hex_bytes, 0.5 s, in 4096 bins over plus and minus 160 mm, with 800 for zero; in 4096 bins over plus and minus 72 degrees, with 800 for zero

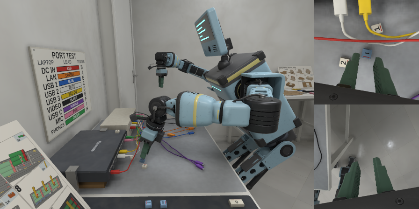R 24 191 1309, -3 100 -2, -33 0 94, 23. L -58 358 628, -33 94 9, 30 1 95, 25. Base. Camera 398, -1 25 97, 100 3 0

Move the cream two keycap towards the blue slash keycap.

800800800800800800CA87E37B87A58048007F3BFF800800800
